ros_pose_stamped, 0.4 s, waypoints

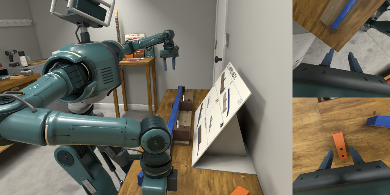R 385 -487 917, 0 0 -100, 2 100 0, 52. L 353 457 1048, 1 -1 -100, -92 -39 0, 46. Base. Camera 445 -836 1338, -19 92 -35, 98 17 -7
right_pose: {position: {x: 0.3847, y: -0.4873, z: 0.9174}, orientation: {x: -0.011, y: -1.000, z: 0.000, w: 0.002}}
right_gripper: {position: 0.0515}
left_pose: {position: {x: 0.3527, y: 0.4574, z: 1.0477}, orientation: {x: 0.834, y: -0.551, z: 0.006, w: 0.002}}
left_gripper: {position: 0.0456}
base: {forward: 0.0000, left: 0.0000, turn_left: 0.000}

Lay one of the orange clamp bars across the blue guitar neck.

right_pose: {position: {x: 0.3847, y: -0.4873, z: 0.8934}, orientation: {x: -0.004, y: -1.000, z: 0.003, w: 0.000}}
left_pose: {position: {x: 0.3521, y: 0.4578, z: 1.0471}, orientation: {x: 0.835, y: -0.551, z: 0.006, w: 0.001}}
base: {forward: -0.0002, left: -0.0002, turn_left: 0.000}
